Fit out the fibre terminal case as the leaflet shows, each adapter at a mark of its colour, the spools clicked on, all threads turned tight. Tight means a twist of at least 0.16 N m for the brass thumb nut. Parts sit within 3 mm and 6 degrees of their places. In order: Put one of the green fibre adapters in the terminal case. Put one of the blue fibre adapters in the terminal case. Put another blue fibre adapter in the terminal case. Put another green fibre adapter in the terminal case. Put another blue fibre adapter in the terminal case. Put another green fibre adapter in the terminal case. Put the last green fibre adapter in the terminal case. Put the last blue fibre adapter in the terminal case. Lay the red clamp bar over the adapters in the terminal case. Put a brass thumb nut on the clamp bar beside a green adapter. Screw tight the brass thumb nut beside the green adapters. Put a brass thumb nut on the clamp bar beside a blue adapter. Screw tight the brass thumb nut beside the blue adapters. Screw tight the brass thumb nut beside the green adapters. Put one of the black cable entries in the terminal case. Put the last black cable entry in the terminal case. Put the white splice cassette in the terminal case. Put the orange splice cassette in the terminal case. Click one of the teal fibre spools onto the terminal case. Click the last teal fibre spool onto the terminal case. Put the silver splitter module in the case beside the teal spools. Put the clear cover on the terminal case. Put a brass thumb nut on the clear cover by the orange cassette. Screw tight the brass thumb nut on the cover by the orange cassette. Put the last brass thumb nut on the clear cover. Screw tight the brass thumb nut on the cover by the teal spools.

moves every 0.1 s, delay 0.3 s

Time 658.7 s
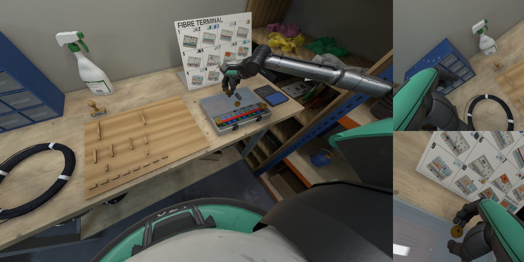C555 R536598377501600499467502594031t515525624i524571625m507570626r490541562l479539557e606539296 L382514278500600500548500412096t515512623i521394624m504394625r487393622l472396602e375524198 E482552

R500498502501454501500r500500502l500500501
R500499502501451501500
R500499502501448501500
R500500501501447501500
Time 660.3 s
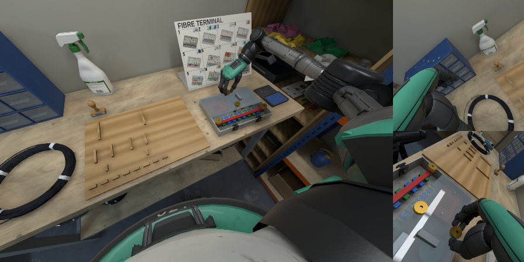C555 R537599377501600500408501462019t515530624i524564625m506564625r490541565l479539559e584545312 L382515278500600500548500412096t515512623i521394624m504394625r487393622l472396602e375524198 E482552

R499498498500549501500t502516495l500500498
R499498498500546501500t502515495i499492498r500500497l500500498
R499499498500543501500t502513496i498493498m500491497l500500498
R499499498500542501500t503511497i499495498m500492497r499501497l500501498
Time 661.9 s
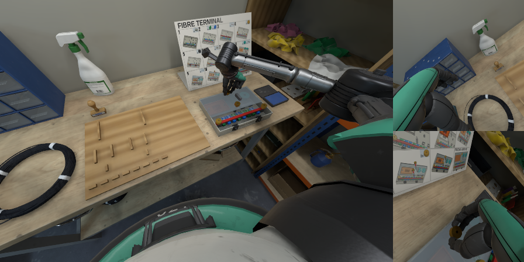C555 R536598378499600500573501569018t516530624i524563625m506563625r490543556l478542551e588547309 L382514278500600500548500412096t515512623i521394624m504394625r487393622l472396602e375524198 E482552

R501498498501446501500t500496500i500504500m500504500e537485473
R500498499501446501500t500496500i500504500m500504500r500499502l500498504
R499498499501446501500i500503500r500499506l500499503
R499499499501449501500t500498500i500501500r500499505l501498506
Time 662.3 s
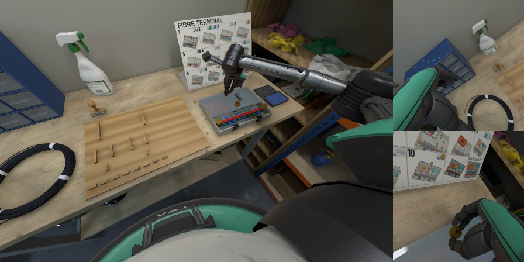C555 R536598378500600500551500586022t515529624i524565625m506566625r490542556l478542551e596545304 L382514278500600500548500412096t515512623i521394624m504394625r487393622l472396602e375524198 E482552

R501498501501453502500l501499504
R501497502501456502500r500500505l500500503
R501498502502457502500l500500502
R501498501502457501500l500500502
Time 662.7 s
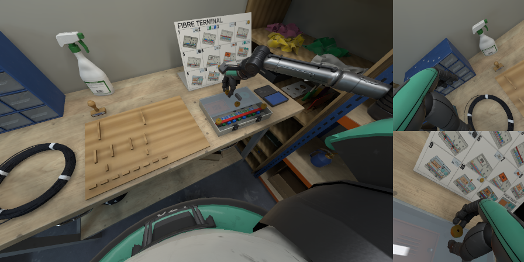C555 R536598377501600499469501595030t515525624i524570625m506570625r490540561l478540555e606540296 L382514278500600500548500412096t515512623i521394624m504394625r487393622l472396602e375524198 E482552

R501499501501455501500
R500499502500452501500r500500501e477508521
R500500502500449500500
R500499502501447500500
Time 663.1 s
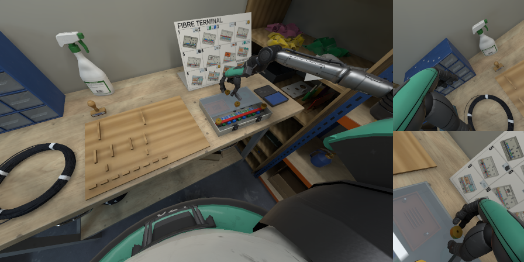C555 R537598377501600500424501565031t515524624i524570625m506570625r490540565l478539558e605541296 L382514278500600500548500412096t515512623i521394624m504394625r487393622l472396602e375524198 E482552

R499500501501446500500
R499500501500446500500
R500499500500459499500
R500499499500480499500
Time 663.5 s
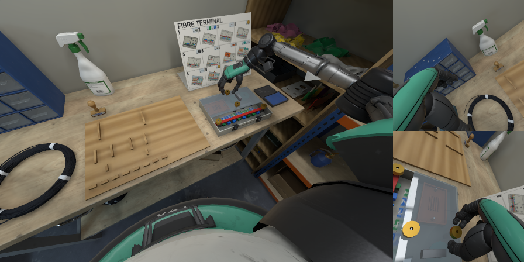C555 R537598377500600500400500491031t515524624i524570625m506570625r490540566l478539559e593545307 L382514278500600500548500412096t515512623i521394624m504394625r487393622l472396602e375524198 E482552

hold
hold
R501499500
hold
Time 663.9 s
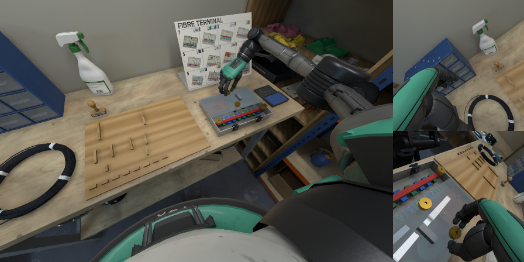C555 R537598377499600500420499440031t515524624i524570625m506570625r490540566l478539559e575544315 L382515278500600500548500412096t515512623i521394624m504394625r487393622l472396602e376524198 E482552

hold
R499499501
hold
hold
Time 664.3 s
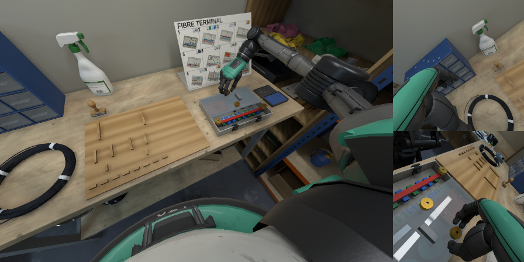C555 R537598377499600500420500440031t515524624i524570625m506570625r490540566l478539559e575544316 L382514278500600500548500412096t515512623i521394624m504394625r487393622l472396602e375524198 E482552

hold
R501501500t500505500i500496500m500495500
R501502499
R501502499500501500500i500496500m500495500
R500500499500505500500t500501500i499500500m500499500
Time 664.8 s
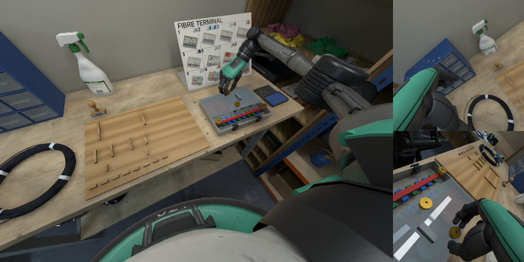C555 R536598377500600500420500440031t515524624i524570625m506570625r490540566l478539559e574544316 L382514278500600500548500412096t515512623i521394624m504394625r487393622l472396602e375524198 E482552

R500500500500522500500t501507498i499497499m500497498r500500499l501500499e528500488
R501500500499541500500t501516495i499493498m500493497r500500497l501500497
R501500498499551500500t502524491i499488496m500488495
R501499498500554501500t503523492i499487497m500488496r500500497
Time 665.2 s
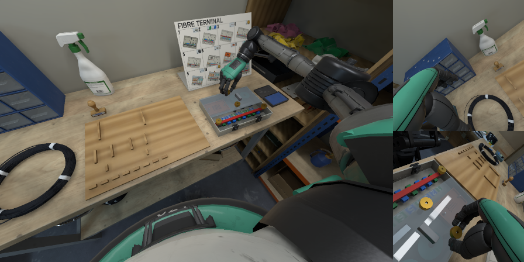C555 R537598377500600500419500442022t515529624i524566625m506566626r490540566l478539559e576545315 L382515278500600500548500412096t515512623i521394624m504394625r487393622l472396602e375524198 E482552

R500499498500553501500t504521492i498488496r500500497l500500498e544489467
R500499498500551501500t504519493i498489497m499490496l501500498
R499499498500548501500t504516494i498490497m499491497r500500497l501501498
R499499498500545501500t503513496i499492498m500493497r500500497l500501498
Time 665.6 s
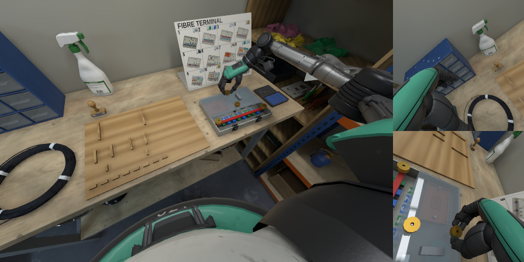C555 R537599377501600500400501503016t514533623i524564625m506564624r490540563l479539557e595545305 L382515278500600500548500412096t515512623i521394624m504394625r487393622l472396602e375524198 E482552

R499500498500543501500t503511497m500494498l500500498
R499500498500542500500t503510497i499493498r500501497l500500498
R499500499500543500500t503508497i498494498m500495498l500501498
R499501499499547499500t503507498
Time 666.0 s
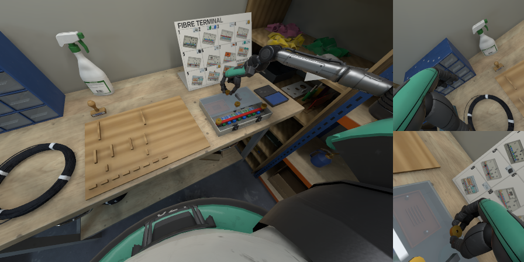C555 R537598377501600500425501566016t515533623i524565625m506564625r491540560l479540554e606540296 L382514278500600500548500412096t515512623i521394624m504394625r487393622l472396602e375524198 E482552

R499501499499551499500r499501499
R500501500500553499500t502510497i499492498m500494498l500501499
R500501500500554499500t502512497i499491498r499501499
R500501500499554499500t502513496m500494498r500502499
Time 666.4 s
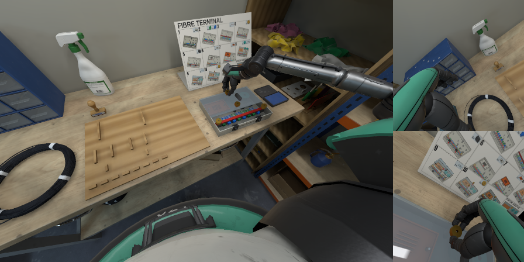C555 R537598377500600500478500598017t516533623i523565625m506564625r491541557l479541552e606540296 L382514278500600500548500412096t515512623i521394624m504394625r487393622l472396602e375524198 E482552

R501500501499552498500t501511497i499493498m500496499r500501500
R501500500499535498500t500504498i499498499m500498499
R501500500500513498500t500500499i500501500m500501500r500499501
R501500500500485499500t500499500i500502500m500502500r500499500e512493494
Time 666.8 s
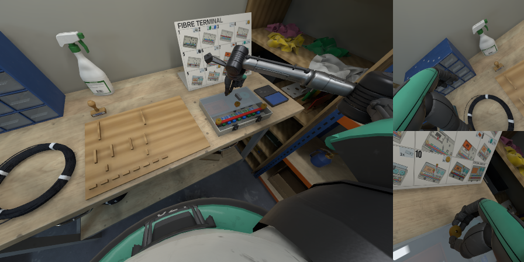C555 R536598378499600500543500590016t516532624i524565625m506563624r490542556l478542551e594546305 L382514278500600500548500412096t515512623i521394624m504394625r487393622l472396602e375524198 E482552

R501499499500462500500t500499500i500503500m500503500
R501498498500449501500t500498500i500503500m500503500
R501499498500446501500t500498500i500503500m500503500
R500499499501445501500t500497500i500501500r500500501l500500501
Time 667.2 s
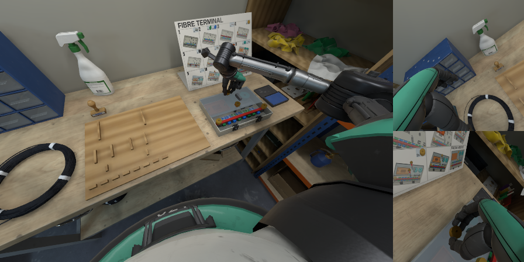C555 R537598377500600500573500568019t516530623i524565625m506563624r490542556l478542551e589547308 L382515278500600500548500412096t515512623i521394624m504394625r487393622l472396602e376524198 E482552

R499499499501446501500t500497500i500501500m500502500r500499502l500498504
R500498500501450501500t499497501m500502501r500499506l500499503
R500497501501454502500r500499505
R501498501501456502500l500500502
